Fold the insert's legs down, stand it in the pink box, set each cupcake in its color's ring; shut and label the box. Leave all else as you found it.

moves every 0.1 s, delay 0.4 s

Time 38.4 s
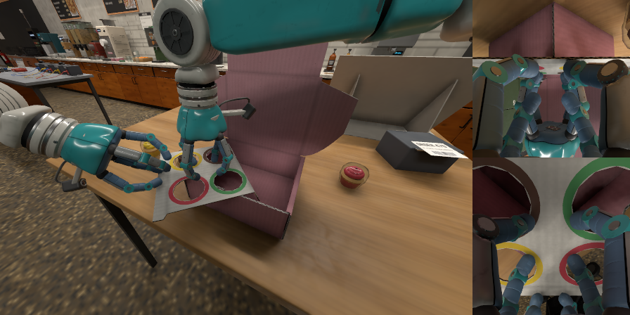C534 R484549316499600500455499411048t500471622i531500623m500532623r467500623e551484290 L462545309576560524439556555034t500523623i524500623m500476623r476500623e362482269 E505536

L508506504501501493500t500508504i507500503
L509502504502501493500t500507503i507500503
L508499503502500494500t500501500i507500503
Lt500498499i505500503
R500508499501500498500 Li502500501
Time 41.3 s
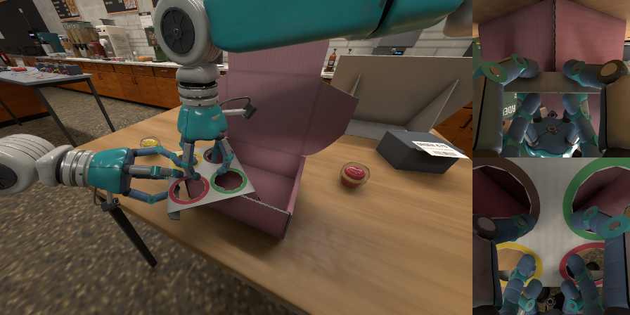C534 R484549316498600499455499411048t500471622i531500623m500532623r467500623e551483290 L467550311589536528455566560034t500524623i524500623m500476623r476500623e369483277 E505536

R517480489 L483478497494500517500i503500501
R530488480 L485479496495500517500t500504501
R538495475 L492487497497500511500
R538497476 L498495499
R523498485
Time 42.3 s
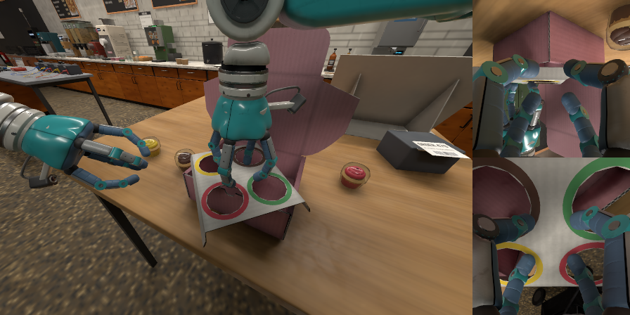C534 R501543305500600500455500411047t500471622i531500623m500532624r467500623e572480291 L453541307575562524437555554035t500524623i524500623m500476623r476500623e364460272 E505536

R500499500499551500500e500505499 L520464527497490485500t500518500i519500500m500481500r481500500
R500499500500551500500 L519463528498490485500e498511499
R500498499500551500500e499503500 L516463528498489485500t500508500e496518497
R499498498500551501500 L514462528498489485500
R500499499500552501500 L512463529500489485500
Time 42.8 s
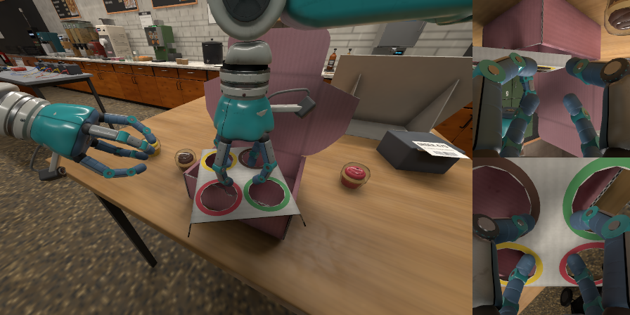C534 R502543305500600500429500430047t500471622i531500623m500532624r467500623e572481291 L457535312579555527440563549044t500529623i528500623m500472623r472500623e365459274 E505536

R501499500500552500500 L510463531501488485500
R501499500499552500500 L507464531500488486500
R500499499500552501500 L504464531500487487500
R500499499500552501500 L502466531501486488500
R500497500501548500500 L499468531502486488500
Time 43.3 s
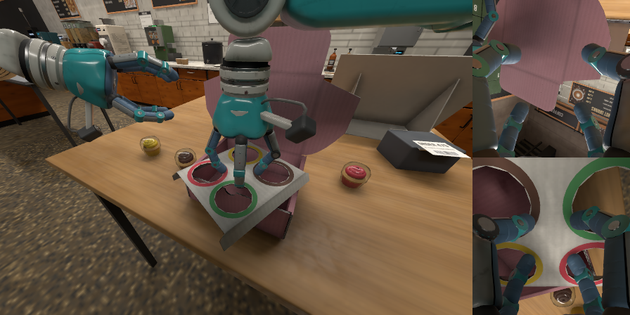C534 R502542305500600500402500520047t500471622i531500623m500532624r467500623e572484291 L466514329585533542452580536073t500544623i543500623m500457623r457500623e366464275 E505536

R498492506506530498500 L495471532502485489500e512490511
R496487513513510496500 L492473531501484491500
R498486516515501494500 L490476530500483493500
R502489516515500493500 L487481530500483494500
R505492517515500493500 L485486529500483496500
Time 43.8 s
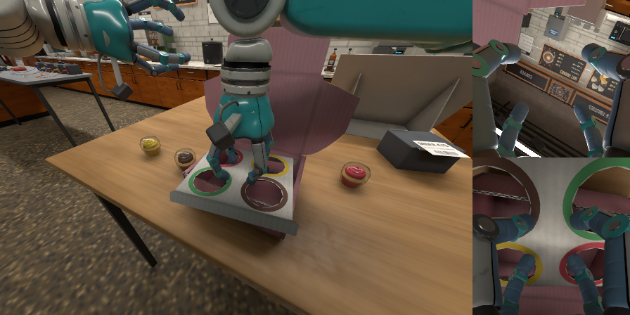C534 R502542305500600500460500592047t500471622i531500623m500532624r467500623e572489289 L468495347577512563465590527073t500544623i543500623m500457623r457500623e371459280 E505536

R507495516514500493500 L482490527498482498500
R505497509509500496500 L481495524496482499500
L479500521495482501500e512488507
L479506518494483503500e513486507
L479509516492484505500
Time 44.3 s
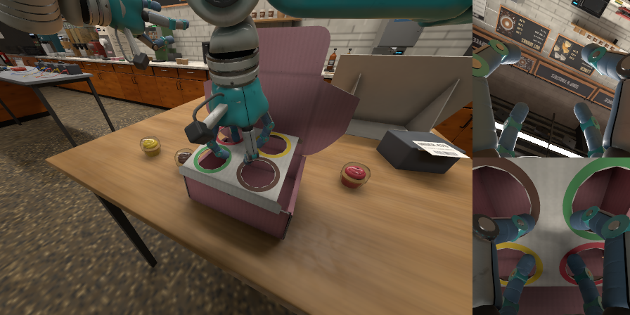C534 R502537314512596526467479592047t500471622i531500623m500532624r467500623e567482291 L461484365554502584469594517073t500544623i543500623m500457623r457500623e377453285 E505536

L479514513490486506500
L479518509489487506500
L481520505488489507500
L482523503487491508500
L484524500485492508500
